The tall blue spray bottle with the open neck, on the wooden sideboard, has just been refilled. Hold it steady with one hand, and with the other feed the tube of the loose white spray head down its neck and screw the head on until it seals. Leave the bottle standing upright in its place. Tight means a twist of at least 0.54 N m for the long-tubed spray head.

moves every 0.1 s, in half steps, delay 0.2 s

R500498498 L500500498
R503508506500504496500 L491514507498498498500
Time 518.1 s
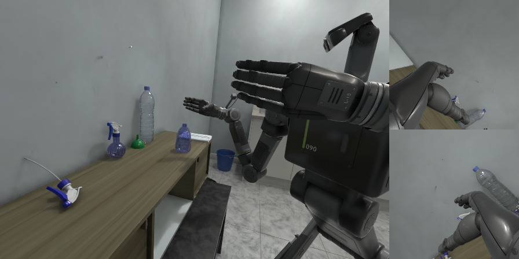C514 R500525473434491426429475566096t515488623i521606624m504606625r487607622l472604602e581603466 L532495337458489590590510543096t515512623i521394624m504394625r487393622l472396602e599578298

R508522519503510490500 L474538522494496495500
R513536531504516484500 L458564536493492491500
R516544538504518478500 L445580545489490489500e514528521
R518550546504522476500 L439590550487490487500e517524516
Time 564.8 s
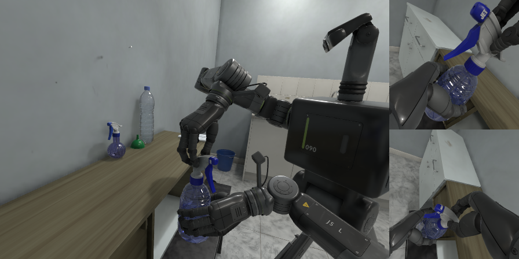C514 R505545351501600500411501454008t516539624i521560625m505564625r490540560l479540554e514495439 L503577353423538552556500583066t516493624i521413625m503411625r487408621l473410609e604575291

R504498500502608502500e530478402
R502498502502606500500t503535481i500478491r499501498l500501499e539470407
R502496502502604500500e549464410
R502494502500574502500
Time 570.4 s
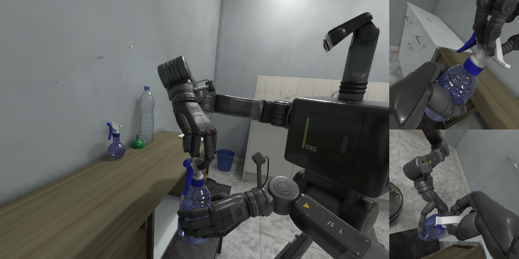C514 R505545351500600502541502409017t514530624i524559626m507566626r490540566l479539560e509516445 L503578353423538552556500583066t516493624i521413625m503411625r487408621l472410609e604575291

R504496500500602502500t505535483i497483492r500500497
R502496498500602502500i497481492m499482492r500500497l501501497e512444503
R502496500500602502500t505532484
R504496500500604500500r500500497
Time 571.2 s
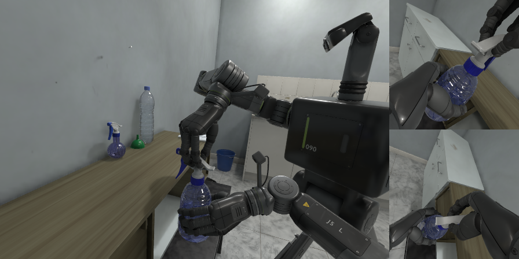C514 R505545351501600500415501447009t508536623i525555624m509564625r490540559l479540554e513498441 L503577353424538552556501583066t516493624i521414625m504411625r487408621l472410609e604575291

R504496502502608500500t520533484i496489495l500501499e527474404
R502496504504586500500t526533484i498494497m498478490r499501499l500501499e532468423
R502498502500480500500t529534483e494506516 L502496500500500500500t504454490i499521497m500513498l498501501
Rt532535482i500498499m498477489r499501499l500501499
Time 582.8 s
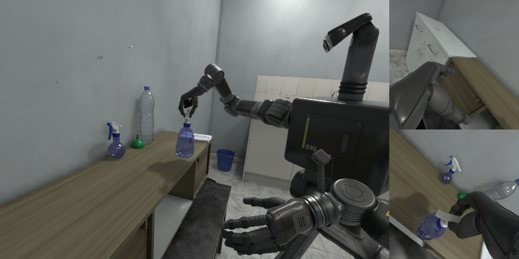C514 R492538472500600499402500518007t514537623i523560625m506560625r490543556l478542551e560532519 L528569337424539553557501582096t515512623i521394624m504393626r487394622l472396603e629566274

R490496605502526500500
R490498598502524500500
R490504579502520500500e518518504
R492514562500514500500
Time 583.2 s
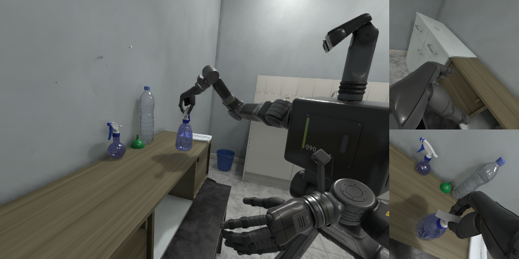C514 R490538494500600500407500536007t514537623i523560625m506560625r490543556l478542551e566535520 L528568337424539553557501582096t515512623i521394624m504393626r487394622l472396603e629566274

R495518534500508502500
R498520516
R500520504
R500516502
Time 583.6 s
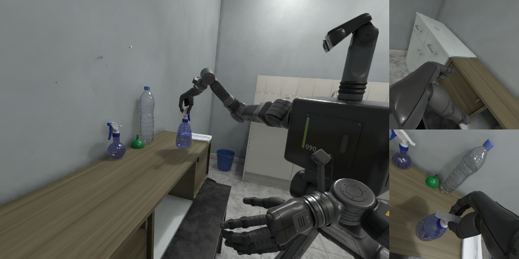C514 R489541505500600499410500544007t514537623i523560625m506560625r490543556l478542551e570538521 L528568337424539553557501582096t515512623i521394624m504393626r487394622l472396603e629566274

R500508500
hold
hold
hold
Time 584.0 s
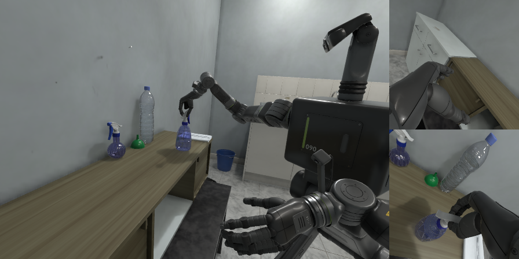C514 R488545506500600500410500544007t514537623i523560625m506560625r490543556l478542551e571539521 L528568337424539553557501582096t515512623i521394624m504393626r487394622l472396603e629566274

hold
hold
R498494496
R499494494
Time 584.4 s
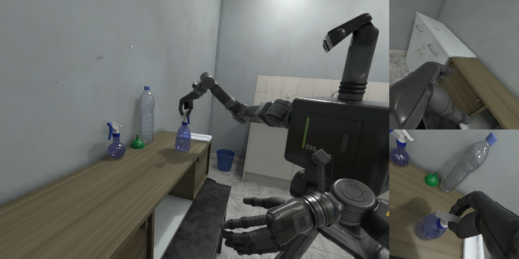C514 R488545506500600500410500544007t514537623i523560625m506560625r490543556l478542551e571539521 L528568337424539553557501582096t515512623i521394624m504393626r487394622l472396603e629566274

hold
hold
hold
hold
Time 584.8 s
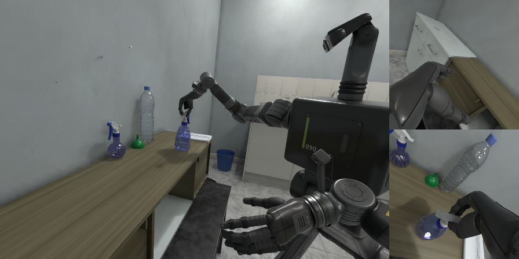C514 R488545506499600500410500544007t514537623i523560625m506560625r490543556l478542551e571539521 L528568337424539553557501582096t515512623i521394624m504393626r487394622l472396603e629566274

R500498498
R500502498
R500506498
R500508498
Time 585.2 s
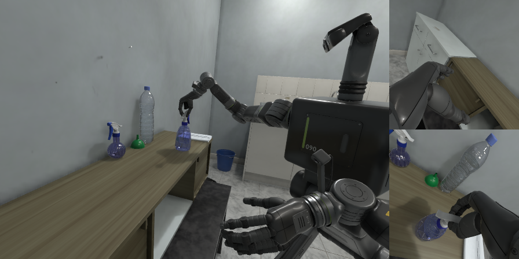C514 R488545506500600500410500544007t514537623i523560625m506560625r490543556l478542551e571539521 L528568337424539553557501582096t515512623i521394624m504393626r487394622l472396603e629566274

R502508498
R502508498
R500496498
hold
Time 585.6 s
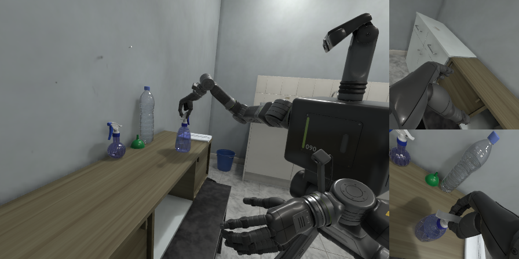C514 R488547506499600500410499544007t514537623i523560625m506560625r490543556l478542551e572540521 L528568337424539553557501582096t515512623i521394624m504393626r487394622l472396603e629566274

hold
hold
hold
hold
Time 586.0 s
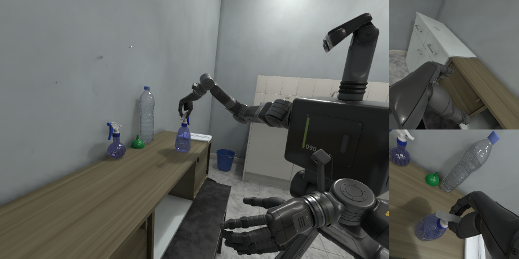C514 R488547506500600500410500544007t514537623i523560625m506560625r490543556l478542551e572539521 L528568337424539553557501582096t515512623i521394624m504393626r487394622l472396603e629566274

hold
R500496498
hold
hold
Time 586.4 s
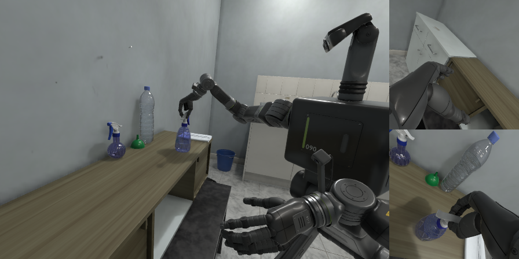C514 R488547506499600500410500544007t514537623i523560625m506560625r490543556l478542551e572540521 L528568337424539553557501582096t515512623i521394624m504393626r487394622l472396603e629566274

hold
hold
hold
Rt502532483i499486494m499480489
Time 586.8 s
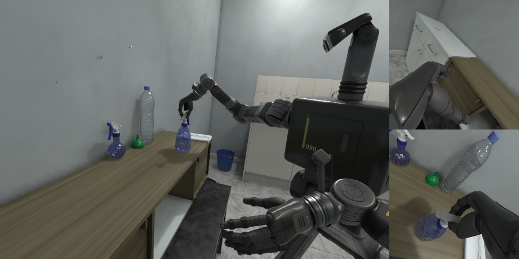C514 R488547506500600500410500544007t514537623i523560625m506560625r490543556l478542551e572540521 L528568337424539553557501582096t515512623i521394624m504393626r487394622l472396603e629566274

hold
hold
hold
Ri498488495m497479488
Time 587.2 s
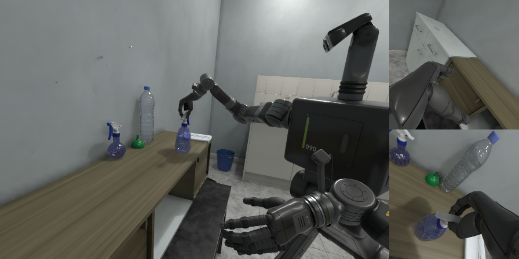C514 R488547506500600500410500544007t514537623i524559624m507560625r490543556l478542551e572540521 L528568337424539553557501582096t515512623i521394624m504393626r487394622l472396603e629566274

hold
hold
hold
hold
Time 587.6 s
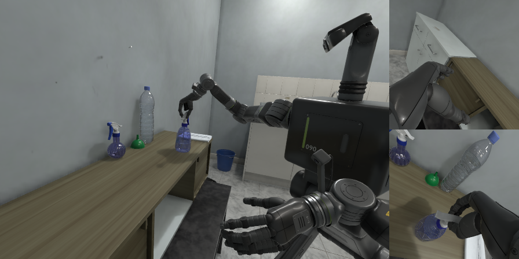C514 R488547506500600500410500544007t514537623i524559624m508560625r490543556l478542551e572540521 L528568337424539553557501582096t515512623i521394624m504393626r487394622l472396603e629566274

hold
Rt503533483
hold
hold
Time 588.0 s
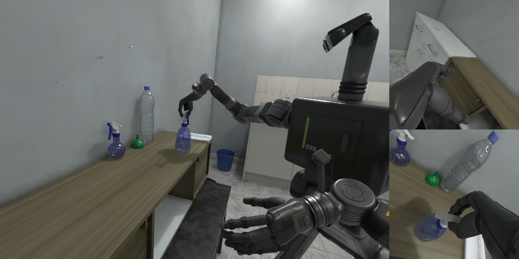C514 R488547506500600500410500544007t514537623i524559624m508560625r490543556l478542551e572539521 L528568337424539553557501582096t515512623i521394624m504393626r487394622l472396603e629566274

hold
hold
hold
hold
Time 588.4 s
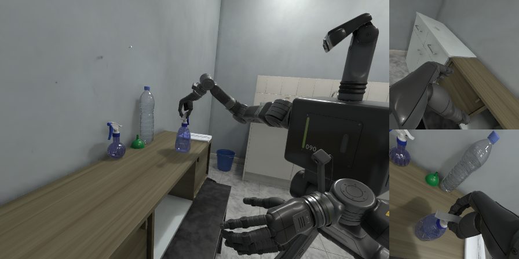C514 R488547506500600500410500544007t515537624i524559624m508559625r490543556l478542551e572539521 L528568337424539553557501582096t515512623i521394624m504393626r487394622l472396603e629566274

hold
R500498498t502521492i499493498m498487494
R500498498500502500500t500504499i500499500m499497499
Rt500499500i500501500m500501500
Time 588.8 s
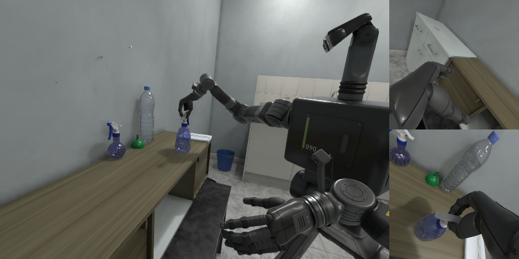C514 R488547506500600500410500544007t515537624i524559624m508559625r490543556l478542551e572540521 L528568337424539553557501582096t515512623i521394624m504393626r487394622l472396603e629566274

Rt499499500i500501500m500501500
R500498498500502500500t499499500i500502500m501502500
Rt499498500i500502500m500502500
R502498496500502500500t500491500i500508500m500507500r500499502l500499502
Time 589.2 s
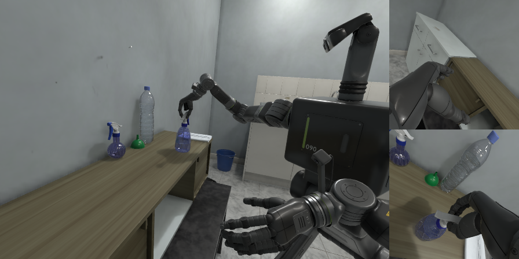C514 R488547506500600500411500545012t515534624i524561625m508562625r490543556l478542551e572539521 L528568337424539553557501582096t515512623i521394624m504393626r487394622l472396603e629566274

R502496498500502500500t500485500i500514500m500513500r500497504
R500482498t500484500i500516500m499515500r500498506l501498506
R500466498i499510500m499510500r500499504l500499503
R500450496502498500500i499503500r500500502l501498504
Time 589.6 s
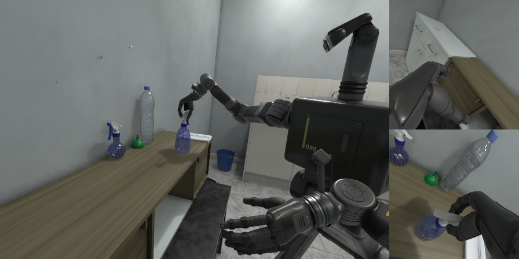C514 R488546506499600499411500546032t515524624i524572625m508571625r490541559l478541553e571539521 L528568337424539553557501582096t515512623i521394624m504393626r487394622l472396603e629566274

R503442494502496500500m499500500r500500502l501499503
R511432489505496507500l501499503
R522428484509498513500r500500502
R534434477512498519500r500500502l500500502e494506497
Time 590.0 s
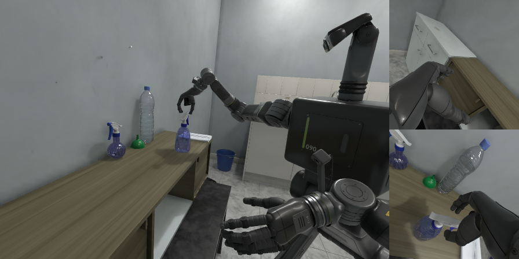C514 R489536505499600500411499545046t515516624i523578625m507578625r490540563l479539558e567536521 L528568337424539553557501582096t515512623i521394624m504393626r487394622l472396603e629566274

R539448474516500524500r500500502l500500501
R539462474514500523500
R532472477512500519500
R519482486507500511500
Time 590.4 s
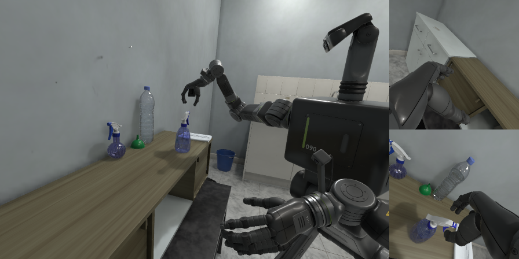C514 R495524502484598510412482543046t515516624i523577625m506578625r490540565l479539560e568537521 L528568337424539553557501582096t515512623i521394624m504393626r487394622l472396603e629566274

hold
hold
hold
hold
